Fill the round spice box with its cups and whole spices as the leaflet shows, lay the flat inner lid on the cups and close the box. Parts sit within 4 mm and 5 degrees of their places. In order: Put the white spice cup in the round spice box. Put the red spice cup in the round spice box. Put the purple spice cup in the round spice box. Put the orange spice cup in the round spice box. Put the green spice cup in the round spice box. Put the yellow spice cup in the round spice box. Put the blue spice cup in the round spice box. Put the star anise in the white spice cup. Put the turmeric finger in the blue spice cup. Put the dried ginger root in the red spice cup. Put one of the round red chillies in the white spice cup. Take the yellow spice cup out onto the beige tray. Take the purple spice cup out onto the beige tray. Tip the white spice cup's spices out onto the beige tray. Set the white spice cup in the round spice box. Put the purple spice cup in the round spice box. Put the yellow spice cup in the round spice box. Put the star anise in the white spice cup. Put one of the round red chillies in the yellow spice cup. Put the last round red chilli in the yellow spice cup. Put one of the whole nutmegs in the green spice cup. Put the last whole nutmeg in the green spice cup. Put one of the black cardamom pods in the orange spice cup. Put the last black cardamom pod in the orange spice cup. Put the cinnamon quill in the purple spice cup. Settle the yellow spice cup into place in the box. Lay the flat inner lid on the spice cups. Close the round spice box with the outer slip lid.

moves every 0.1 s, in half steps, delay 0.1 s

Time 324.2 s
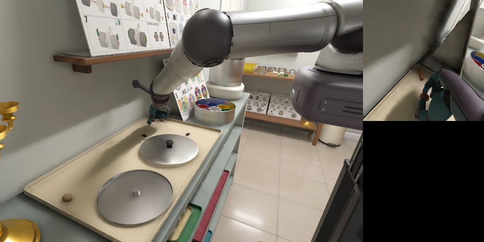C524 R471591458467594509527500596006t518530606i518559608m507544568r490541560l479540554e514501355

R549490497499498494500
R581486493498496490500
R603484490496496486500
R618482487495496485500
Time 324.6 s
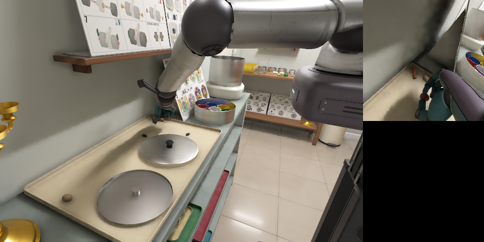C524 R479590457470595508525500597006t518530606i518559608m507544568r490541560l479540554e513495355

R624482487497494484500
R627482488497494484500
R627482488497494484500t500502499
R626482486494494483500i501496498m500500499r500501499
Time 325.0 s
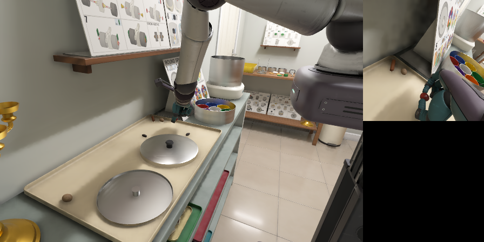C524 R499587455478597506523499597006t518530606i518559608m507544568r490541560l479540554e513476363

R619482485495494485500t500503499m500501498
R602484486496494486500l500501499
R579488490498496490500t499501499i500497499m500500499
R550492494m500500501l500500501
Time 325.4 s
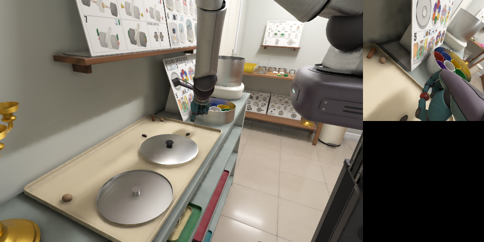C524 R518584452487599503519500598005t518532607i518559608m507545566r490542559l479541554e517457382

Rr500500501
R511498499499500498500t500501499
hold
hold
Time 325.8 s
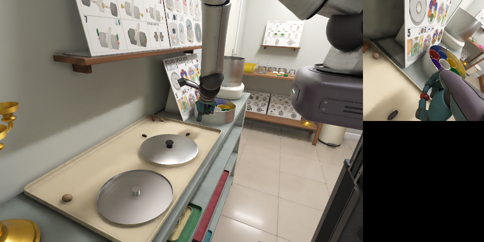C524 R522584452489599502519500598006t517531606i518559608m507544567r490542560l478540555e519454386

hold
R523494520498500496500
R543486544498498492500
R569476572499496487500
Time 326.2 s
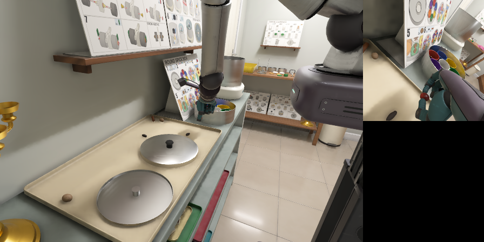C524 R524583453490599502519500598006t517531606i518559608m507544567r490542560l478540555e519454386

R584470591498494486500
R594468602498494486500
R595468606497494484500
R592472607497494484500
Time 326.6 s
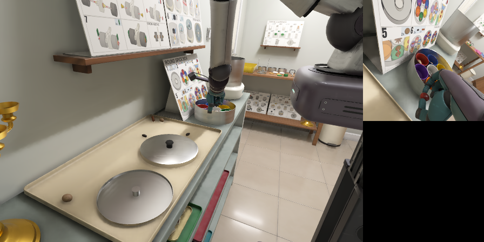C524 R537579467498600500516500599006t517531606i518559608m507544567r490542560l478540555e525449400

R585478608499494483500
R576488608499494483500
R568498608500494485500
R559506607500496485500
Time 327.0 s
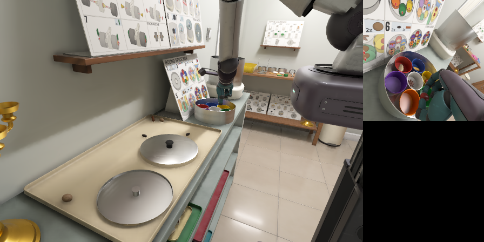C524 R551576485507600499512500599006t517531606i518559608m507544567r490542560l478540555e532448414

R553508605500496485500
R545510592499496487500
R537506575499496489500
R525504548
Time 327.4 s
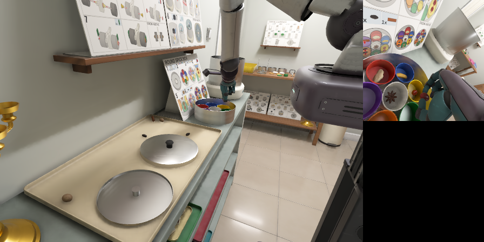C524 R560578501515599498510500600006t517531606i518559608m507544567r490542560l478540555e536454425

hold
hold
hold
hold
hold
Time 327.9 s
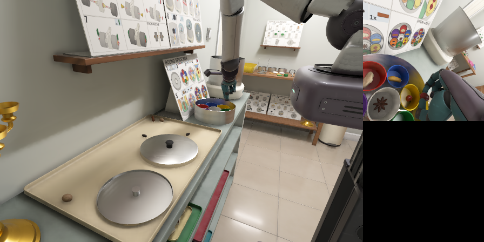C524 R562578506518598498509500600006t517531606i518559608m507544567r490542560l478540555e537456428

hold
R501498497
hold
hold
R501500497
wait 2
R499514498
R500528500
R500536500
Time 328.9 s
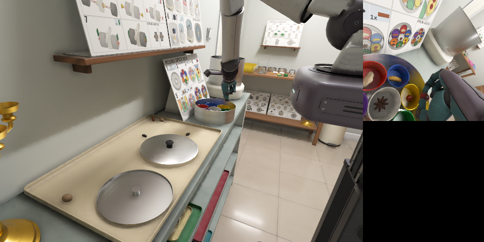C524 R562578506517598499509500600006t517531606i518559608m507544567r490542560l478540555e537457428

R500532500
R501526497
R501522497
hold
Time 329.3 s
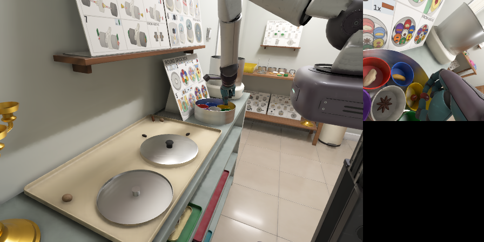C524 R561584506518598498509500600006t517531606i518559608m507544567r490542560l478540555e536461430

R502508499
hold
hold
hold
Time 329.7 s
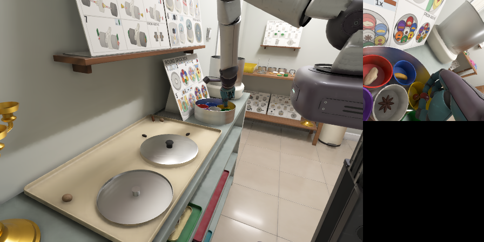C524 R561586506518598498509500600006t517531606i518559608m507544567r490542560l478540555e536463430

hold
Rt500501500i500499500
Rt500499500i500501500
Rt500496500i500503500
Rt499494500i499505500
Ri499504500
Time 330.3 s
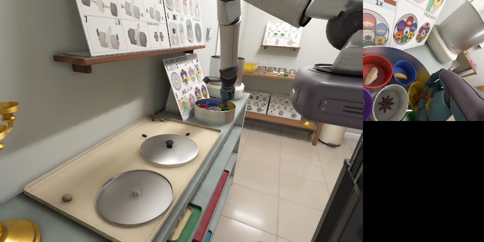C524 R561586506517598498509500600008t517530606i518561608m507544567r490542560l478540555e536463430

Rt500499500i499504500
Rt501502500
R502496499i500503500
R494482492500496500500t500501500
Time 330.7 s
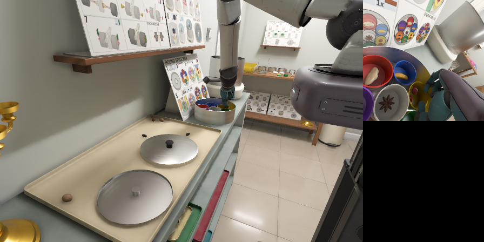C524 R561586506518598499509500600013t517526607i518564608m507544567r490542560l478540555e535463430

R482466480500490500500
R455460455500478500500i500503500m500500501r500500501l500500501
R428464430500468500500i500501500m500499504r500500502l500500502
R406474411500462500500m500499505r499500503
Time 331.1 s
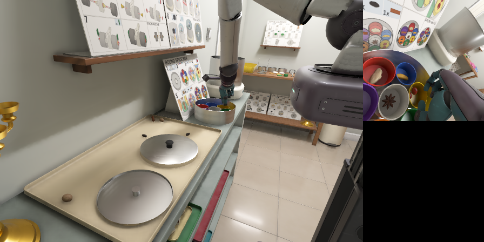C524 R559582503518598500504500600013t517527607i518566608m507544567r490542560l478540555e536458428

R397484402498458501500m500499505l500500502
R393490402498458501500r500500502l500500502
R393494402498460501500r500500502
R389498404500462500500m500500501
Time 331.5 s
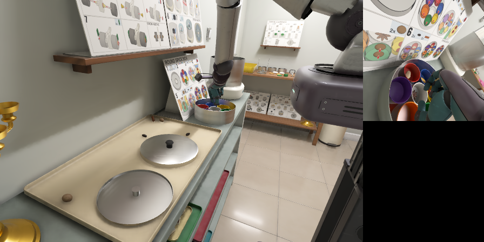C524 R542579489517598503481500598013t517527607i518567608m507543573r490541563l478540557e533450419

R390502406500466500500l501499501
R387506409500466500500r500499501
R384508412498466501500
R380510421499466503500r500499501
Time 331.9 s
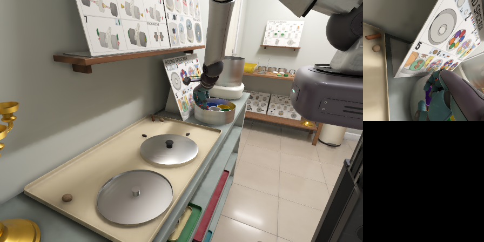C524 R524579474517598507462500592013t517527607i518567608m507543574r490541565l479540559e527449406

R376512432499464503500
R371514459500462500500
R369514488500458500500
R376514531500456500500
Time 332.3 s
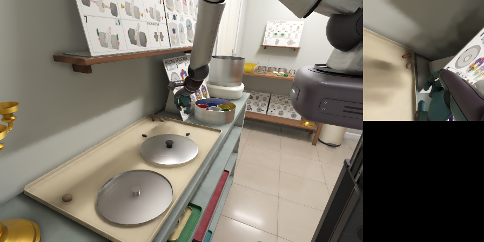C524 R503581463514598510444500583013t517527607i518567608m507543574r490540566l479539559e523451397

R392512566500458500500
R417508583501464502500
R443506577499472503500
R469502552
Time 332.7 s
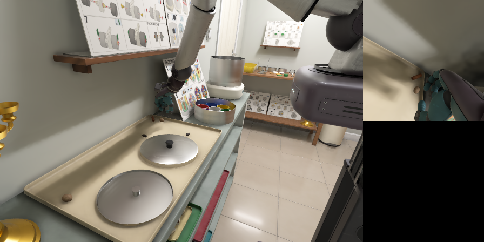C524 R484583470513598513426501567013t517527607i518567608m507543574r490540566l479539559e524457407

R487498528
hold
hold
hold
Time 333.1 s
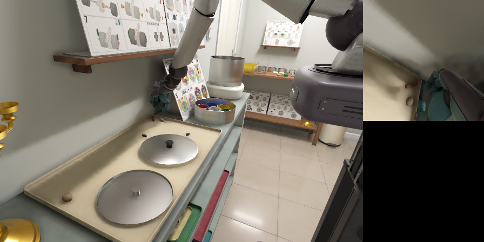C524 R480584476511598513421501562013t517527607i518567608m507543574r490540566l479539559e528459416

hold
hold
R508526498500498500500t500495500i499505500
R514552498
R516570497500498500500
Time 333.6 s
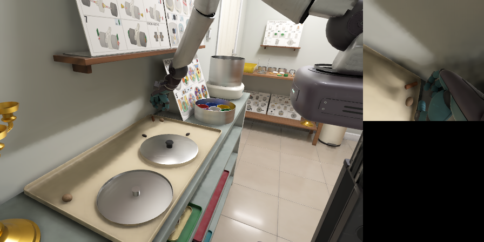C524 R480584477511599513421500562014t517526607i517568608m507543574r490540566l479539559e528459417

R512566497
R507554497
R505540497
R502524499
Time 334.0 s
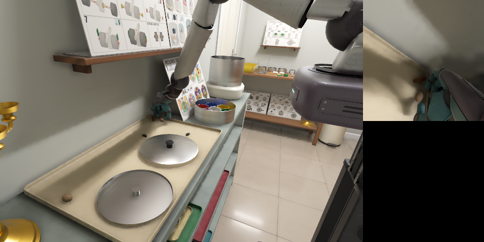C524 R481595476511599513421500561020t517522607i517572608m507543574r490540566l479539559e526467420

hold
hold
hold
Rt500505500i500495501
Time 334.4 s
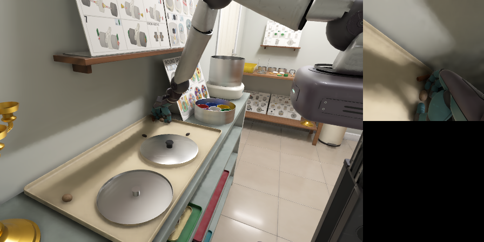C524 R481598476510599514421500561020t517522607i517571607m507543574r490540566l479539559e526470420

hold
hold
Ri501495500
Rt500501500i501495500
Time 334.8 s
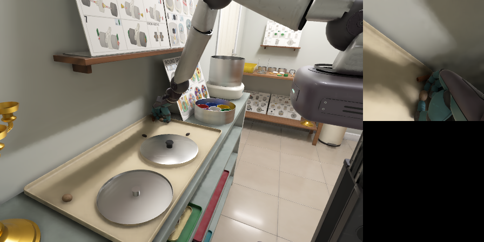C524 R481598476510599514421500561013t517527607i517567608m507543574r490540566l479539559e526470420

Rt500502500
Rt500499499i499500500
Rt500501498i500499499m500500499r500500499l500500499
R504500498t500502498i500498499m500500497r500500497l500500497
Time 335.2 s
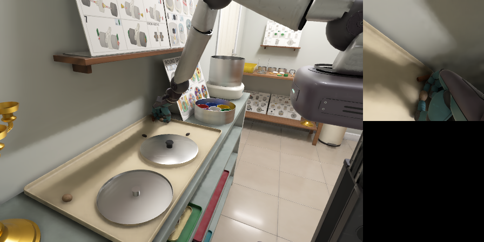C524 R481598476510599514421500561012t517527606i518564607m507543574r490540566l479539559e526470420

R504492498t500504499i500497499
R505482497m500500497r500500497
R511474490500502500500i500496500m500500497r500500497l501501498
R519470480500506500500i501496499m500500497l501501498
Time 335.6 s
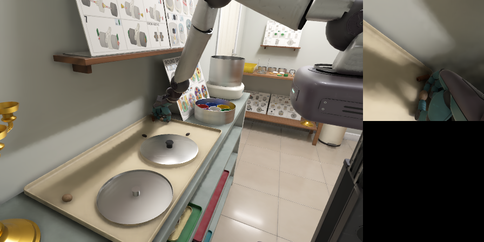C524 R482597476511599514421500561010t517529606i518564607m507543571r490540562l479539556e526469420

R534474460500512500500i501495499m500500497r500500497l501501498
R553478442500518500500m500500497r500501497l500500498
R574478432502526499500
R592476428502532499500
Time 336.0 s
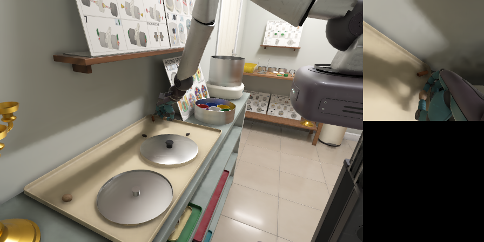C524 R487593469511599513425500566009t517529606i518563608m507543567r490541559l479540554e524463414

R607474435502536499500t500502499m500501498r500501499l500501499
R614470443500538500500
R620468451500538500500
R619468456500536500500
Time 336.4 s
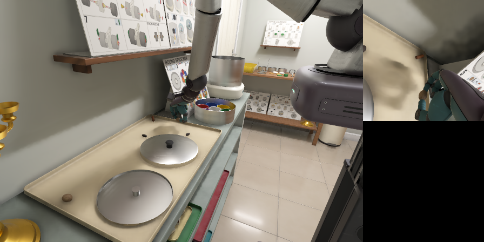C524 R504589458513599511440499580010t518529606i518563608m507544565r490542558l478541552e521457401

R605472465499532498500
R584480472499524498500
R552486483499516498500
R527494492
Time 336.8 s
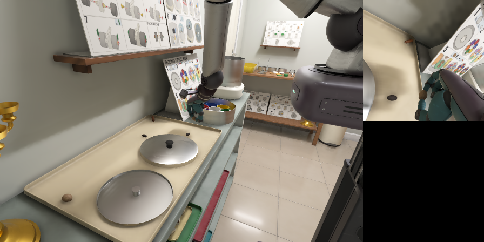C524 R520584452515599508454500589010t518529607i518563608m507544564r490542558l478541552e522451395

hold
hold
hold
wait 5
R519492518500506500500
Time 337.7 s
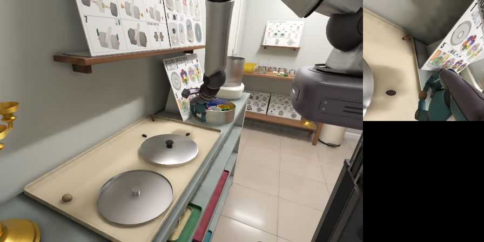C524 R522584452516598508456500590010t518529607i518563608m507544564r490542558l478541552e522450394

R539484537500514500500
R564476563501524502500
R580474578501530502500
R590474590500534500500
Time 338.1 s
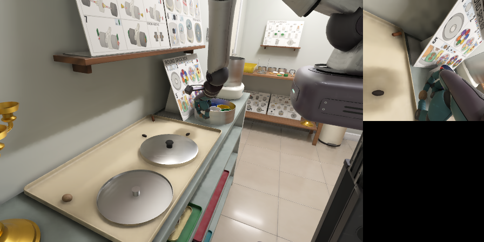C524 R528582458516598506464500593010t518529607i518563608m507544564r490542558l478541552e524449398

R594476593500536500500
R595482595500536500500
R597488596500538500500
R596492597500538500500
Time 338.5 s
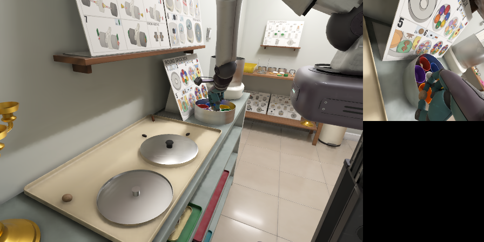C524 R543578473517599503483500599010t518529606i518563608m507544564r490542558l478541552e530447408

R594496593500536500500
R581500579500532500500
R566500562502526499500
R541500536
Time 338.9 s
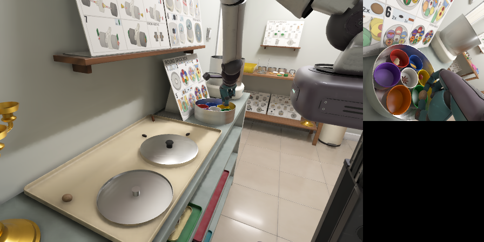C524 R558578487517599499503500600010t518529606i518563608m507544564r490542558l478541552e534449419

R521498517502508499500
hold
R503500501
hold
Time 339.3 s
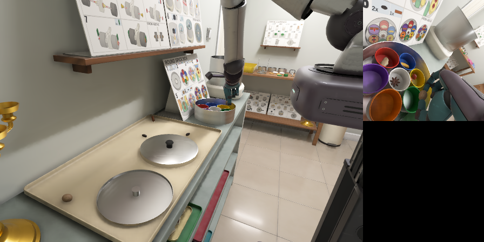C524 R562578491517598499509500600010t518529606i518563608m507544564r490542558l478541552e535451422

hold
R502514499
R502530499
R502540499
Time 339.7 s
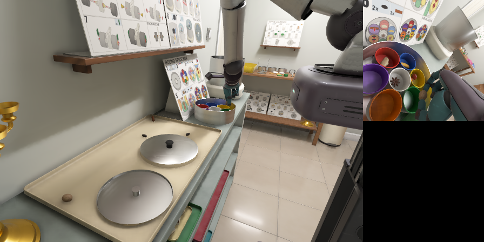C524 R562579491518598499509500600010t518529606i518563608m507544564r490542558l478541552e534452422

R502540499
R502534499
R502528499
R502518499
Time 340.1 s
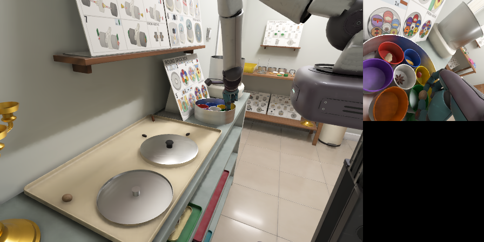C524 R562585491518598499508500600010t518529606i518563608m507544564r490542558l478541552e533457424

Rt500501499i501495497r500501499
hold
hold
hold
